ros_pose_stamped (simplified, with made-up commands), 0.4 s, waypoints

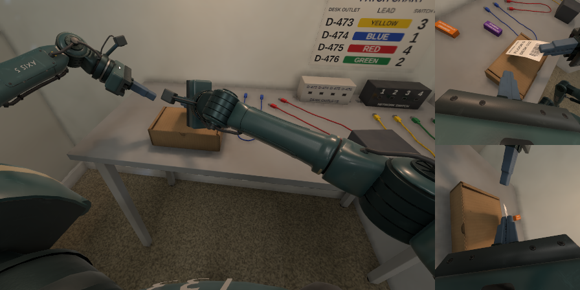R 506 347 145, 50 79 -35, 39 16 91, 0. L 498 465 140, 52 -53 -67, -70 -71 2, 0. Base. Camera 105 38 412, 67 34 -65, 46 -89 0
right_pose: {position: {x: 0.5056, y: 0.3465, z: 0.1446}, orientation: {x: 0.325, y: 0.755, z: 0.562, w: 0.086}}
right_gripper: {position: 0.0001}
left_pose: {position: {x: 0.4976, y: 0.4649, z: 0.1400}, orientation: {x: 0.847, y: -0.342, z: 0.373, w: 0.160}}
left_gripper: {position: 0.0000}
base: {forward: 0.0000, left: 0.0000, turn_left: 0.000}

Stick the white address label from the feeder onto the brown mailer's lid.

right_pose: {position: {x: 0.5092, y: 0.3460, z: 0.1285}, orientation: {x: 0.328, y: 0.754, z: 0.562, w: 0.088}}
left_pose: {position: {x: 0.5094, y: 0.4463, z: 0.1329}, orientation: {x: 0.847, y: -0.342, z: 0.373, w: 0.160}}
left_gripper: {position: 0.0002}
base: {forward: 0.0002, left: 0.0002, turn_left: 0.000}
